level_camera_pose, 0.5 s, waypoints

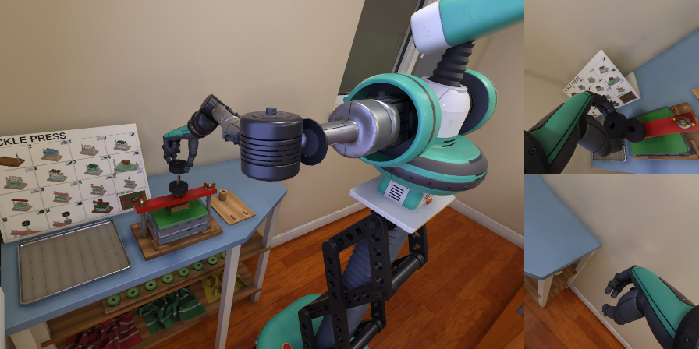R 339 564 1193, 0 100 -1, -77 0 64, 18, tips 15 30 125, 24 63 125, 6 63 126, -10 40 66, -21 39 60. L -177 455 747, -13 98 -17, 81 0 -58, 47, tips 14 -16 124, 24 -78 125, 6 -78 125, -10 -43 56, -22 -42 51. Base. Camera 718, 8 52 85, 99 -15 0
R585641548500600499423500564018t500500500i500500500m500500500r500500500l500500500 L456614437487598483581500442047t500500500i500500500m500500500r500500500l500500500 B500500500

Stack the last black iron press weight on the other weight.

Rt500499500m500501500 L455615436487598482581500442032t501477495i499512498m500512497l500500501
